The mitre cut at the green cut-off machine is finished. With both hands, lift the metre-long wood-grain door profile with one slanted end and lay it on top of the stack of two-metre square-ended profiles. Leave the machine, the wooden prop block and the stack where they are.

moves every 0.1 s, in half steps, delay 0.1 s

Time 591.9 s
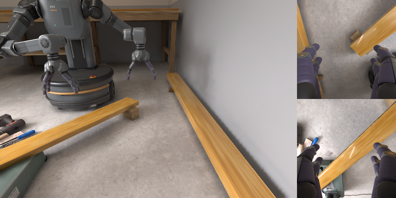C524 R373585474500600500600500505152t522413676i522587676m478587676r478413676e275529518 L488580518500600500400500495151t522588676i522412676m478412676r478588676e473521625

hold
R500504500 L500504500
R500516500e500516500 L500516500e500516500
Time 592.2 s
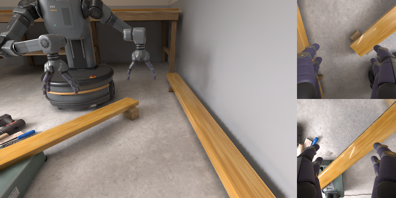C524 R373585474500600500600500505152t522413676i522587676m478587676r478413676e275529518 L488580518500600500400500495151t522588676i522412676m478412676r478588676e473521625

R500532500e500534500 L500530500e500534500
R500544500e500544500 L500544500e500544500
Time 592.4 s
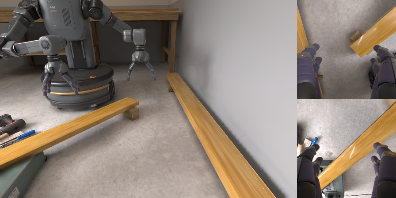C524 R373588474500600500600500505152t522413676i522587676m478587676r478413676e275530518 L488582518500600500400500495151t522588676i522412676m478412676r478588676e473522625

R500550500e501544502 L500552500e498544501
R500548500e499542502 L500548500e498540501
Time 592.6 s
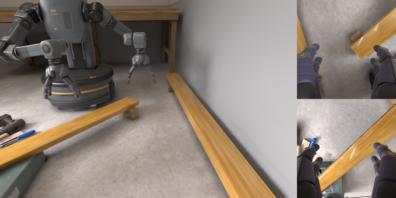C524 R373593474500600500600500505152t522413676i522587676m478587676r478413676e275535519 L488587518500600500400500495151t522588676i522412676m478412676r478588676e473527625

R500540500e498540501 L500540500e500538500
R500538500e500540500 L500536500e500540500
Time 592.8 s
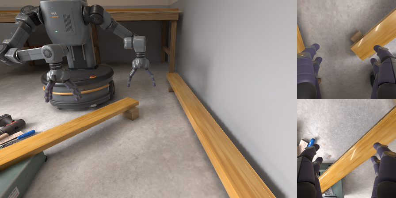C524 R373598474500600500600500505152t522413676i522587676m478587676r478413676e275540519 L488593518500600500400500495151t522588676i522412676m478412676r478588676e472532625

R500540500e500540500 L500540500e500540500
R500538500e500540500 L500538500e500540500
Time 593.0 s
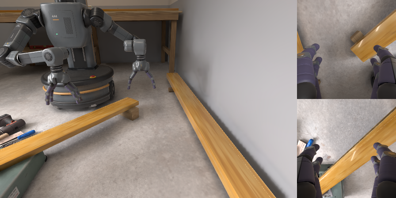C524 R373602474500600500600500505152t522413676i522587676m478587676r478413676e275544519 L488597518500600500400500495151t522588676i522412676m478412676r478588676e472536625

R500538500e498540501 L500538500e500540500
R500534500e499538498 L500534500e500540500
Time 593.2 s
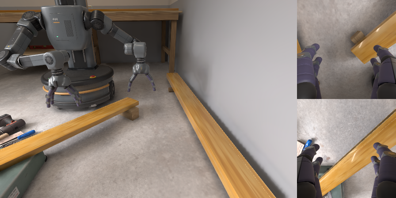C524 R373607474500600500600500505152t522413676i522587676m478587676r478413676e275549519 L488601518500600500400500495151t522588676i522412676m478412676r478588676e472540625

R500524500e499534496 L500524500e502536499
hold
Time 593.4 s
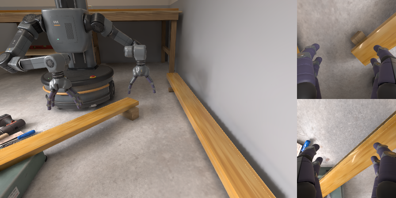C524 R373610474500600500600500505152t522413676i522587676m478587676r478413676e275553519 L488605518500600500400500495151t522588676i522412676m478412676r478588676e472545625

hold
hold
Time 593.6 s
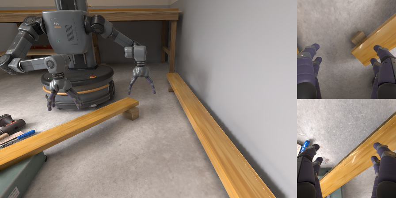C524 R374611474500600500600500505152t522413676i522587676m478587676r478413676e275555518 L488605518500600500400500495151t522588676i522412676m478412676r478588676e473547625

hold
hold
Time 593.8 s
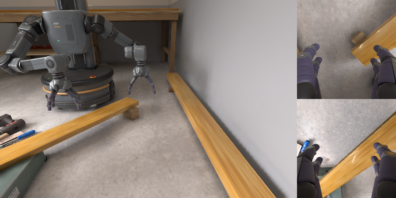C524 R373611474500600500600500505152t522413676i522587676m478587676r478413676e275555518 L488605518500600500400500495151t522588676i522412676m478412676r478588676e473547625

R497504488500504500500 L483502490500504500500
R493508473500508500500 L464506481500508500500
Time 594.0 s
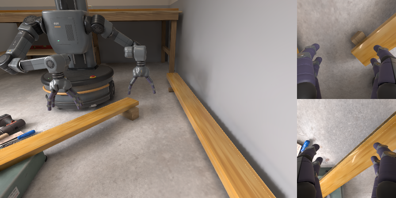C524 R373611473500600500600500504152t522413676i522587676m478587676r478413676e275555518 L488605517500600500400500496151t522588676i522412676m478412676r478588676e473547625

R489510459500514500500 L445508471500514500500
R489512451500518500500 L433510464500520500500
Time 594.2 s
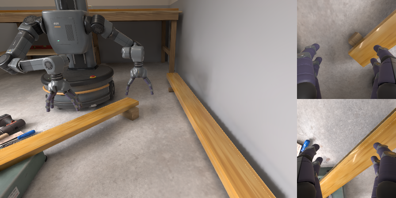C524 R372612470500600500600500500152t522413676i522587676m478587676r478413676e276555518 L483606515500600500400500500151t522588676i522412676m478412676r478588676e474547623

R489514443500524500500 L422512457500524500500e527486460
R487514437500528500500 L415514454500526500500e530482451
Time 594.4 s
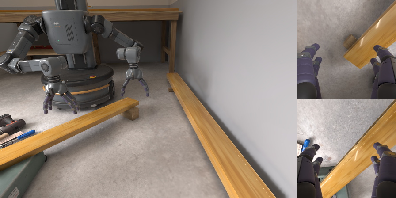C524 R371613464500600500600500493152t522413676i522587676m478587676r478413676e277554517 L475608511500600500400500508151t522588676i522412676m478412676r478588676e476546620

R484512434498530499500 L410514451498530501500e530482442
R485512436498530499500 L410514451499530502500e529484437
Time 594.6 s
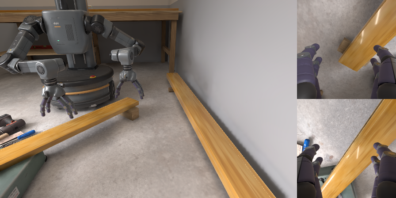C524 R369615457500600501598501481152t522413676i522587676m478587676r478413676e279554516 L465609505501600501402501518151t522588676i522412676m478412676r478588676e479544614

R487510442498528501500 L420512457499528502500e522486436
R488506447500526500500 L427510459499526502500e524476436
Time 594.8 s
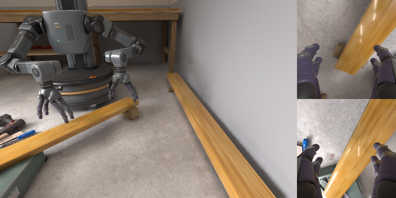C524 R368616450500600500595500470152t522413676i522587676m478587676r478413676e281553516 L456611500501600501404501529151t522588676i522412676m478412676r478588676e482542606

R489504451500524500500 L430510463499524502500e518478435
R489506451498522501500 L434510464499524502500e500508444
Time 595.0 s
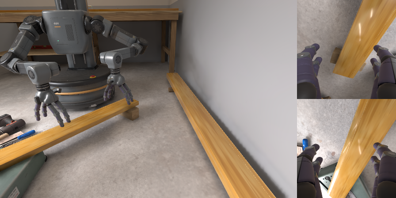C524 R367617444500600501592501461152t522413676i522587676m478587676r478413676e284552514 L448612496501600501408501538151t522588676i522412676m478412676r478588676e485539599

R489504451498522499500 L434510464499524502500e483538451
R488504447498524499500 L425512460499524502500
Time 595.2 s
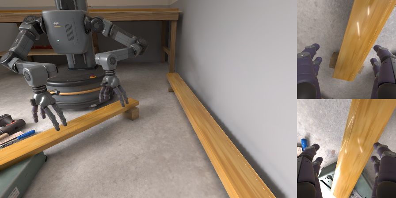C524 R365617439500600501589501453152t522413676i522587676m478587676r478413676e286550513 L441613493501600501412501547151t522588676i522412676m478412676r478588676e485540592

R486504440498526501500 L415512454499526502500
R488502441498524501500 L417512454499526502500
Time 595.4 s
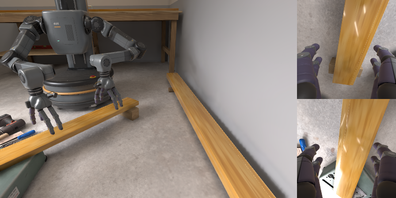C524 R364618433500600500584500445152t522413676i522587676m478587676r478413676e289549512 L432614488501600500416500555151t522588676i522412676m478412676r478588676e482546586

R488500447500520500500 L427510459498522501500
R491502457500516500500 L442508468498516501500
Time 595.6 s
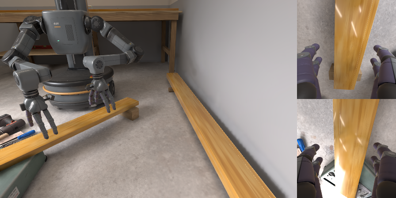C524 R362618426500600501578500438152t522413676i522587676m478587676r478413676e293547510 L424616483500600501422500563151t522588676i522412676m478412676r478588676e477552579

R493500467498512501500 L454506475498510501500
R496500478 L474504486500506500500
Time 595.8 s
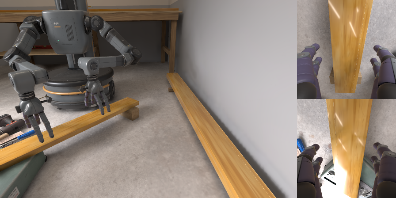C524 R361618422500600501575501434152t522413676i522587676m478587676r478413676e298544509 L418617480500600500426500567151t522588676i522412676m478412676r478588676e473556574

R498498492498502499500 L491502496
R500500500
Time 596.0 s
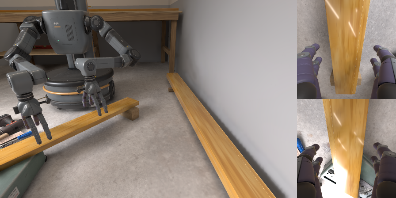C524 R361618420500600500574500432152t522413676i522587676m478587676r478413676e300542508 L415617479501600500427500568151t522588676i522412676m478412676r478588676e470558571

hold
hold
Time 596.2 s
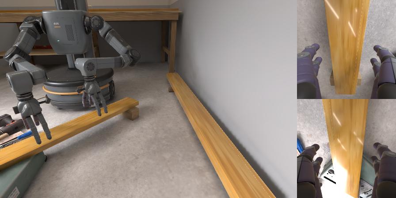C524 R361618420500600500573500432152t522413676i522587676m478587676r478413676e299543509 L415617479501600500427500568151t522588676i522412676m478412676r478588676e470558571

R492510492 L494510493
R480526480 L488528487
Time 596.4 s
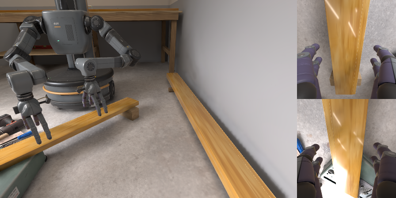C524 R361618420500600500573500432152t522413676i522587676m478587676r478413676e299543509 L415617479501600500427500568151t522588676i522412676m478412676r478588676e470558572

R479540477 L485544483
R482548478 L486554485
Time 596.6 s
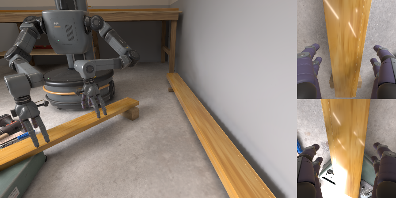C524 R358622417500600500573500432152t522413676i522587676m478587676r478413676e300542508 L414621477500600500427500568151t522588676i522412676m478412676r478588676e469559570

R488544485 L491550490
R492534492 L497538497498500501500
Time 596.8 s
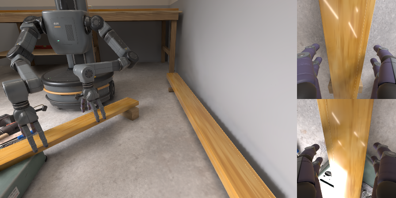C524 R356628415500600500573500432152t522413676i522587676m478587676r478413676e304541508 L412627476500600501427500568151t522588676i522412676m478412676r478588676e466561569

R497520497 L498522499
L498508501
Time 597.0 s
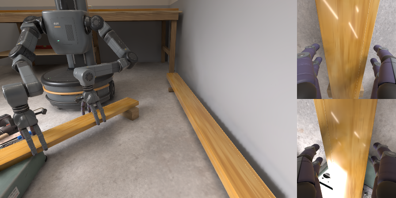C524 R356631415500600500573500432152t522413676i522587676m478587676r478413676e307540509 L412631475500600500427500568151t522588676i522412676m478412676r478588676e465562569

hold
hold
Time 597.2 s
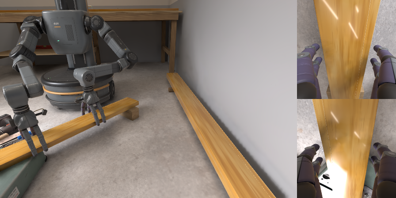C524 R356631415500600500574500432152t522413676i522587676m478587676r478413676e308540509 L412631475500600500427500568151t522588676i522412676m478412676r478588676e465563569

Rt500502500i500499500m500499500r500501500 Lt500498500i500502500m500502500r500498500
Rt500510500i500490500m500490500r500510500 Lt500490500i500510500m500510500r500490500
Rt500512500i500488500m500488500r500512500 Lt500488500i500512500m500512500r500488500
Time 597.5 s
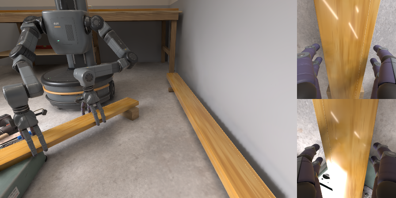C524 R356631415500600500573500432152t522414676i522586676m478586676r478414676e308541509 L412631475500600500427500568151t522586676i522414676m478414676r478586676e465563570

Rt500510500i500489500m500489500r500511500 Lt500490500i500511500m500511500r500489500
Rt500506499i500490499m500490499r500510499 Lt500493500i500511500m500511500r500489500
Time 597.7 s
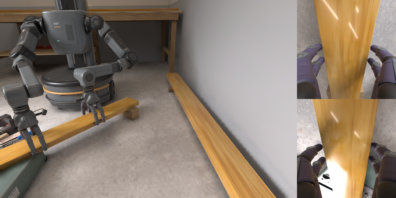C524 R356631415500600500573500432134t522424676i522576676m478576676r478424676e308541509 L412631475500600500427500568134t522576676i522424676m478424676r478576676e465563570

Rt500505500i500496500m500496500r500504500 Lt500495500i500504500m500504500r500496500
Rt500505500i500502500m500502500r500504500 L500500500t500495500i500498500m500498500r500496500
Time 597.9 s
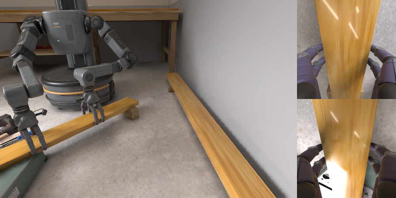C524 R356631415500600500573500432125t522428676i522571676m478571676r478429676e308541509 L412631475500600500427500568124t522572676i522429676m478429676r478571676e465563570

Rt500498501i500496501m500496501r500504501 Lt500502501i500507501m500507501r500493501
Rt500504502i500482502m500482502r500516502 Lt500494502i500521502m500521502r500481502
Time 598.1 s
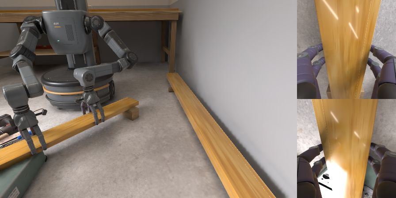C524 R356631415500600500573500432125t522429676i522574676m478574676r478430676e308541509 L412631475500600500427500568125t522571676i522427676m478427676r478570676e465563570

Rt500513502i500470501m500470501r500527501 Lt500486502i500534501m500533501r500471501
Rt500518502i500467500m500467500r500533500 Lt500482501m500531500r500467500
Ri500469500m500469500r500534500e500490494
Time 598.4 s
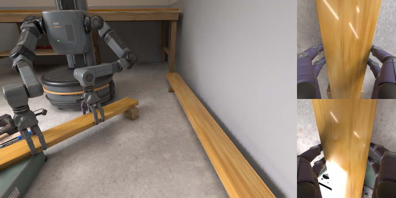C524 R356631415500600500573500432122t522428677i522569676m478569676r478430676e308541509 L412631475500600500427501568122t522572677i522431677m478431677r478570676e465563570

Rr500533500e495484491
Rr500532500e490482486 Lt500484502
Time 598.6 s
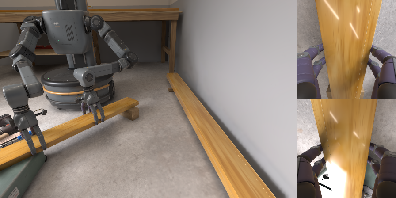C524 R356631415501600500573499432121t522429677i522569676m478569676r478431676e307540508 L412631475500600499427501568121t522571677i522431677m478431677r478569676e465562570

Re490482486 Lr500469501
Re493482487
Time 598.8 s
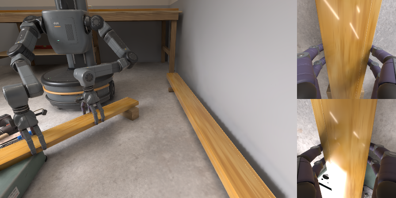C524 R356631415501600500573499432121t522429677i522569676m478569676r478431676e306538507 L412631475500600499427501568121t522571677i522431677m478431677r478569676e465562570

R500498500e496482486
Re496480486
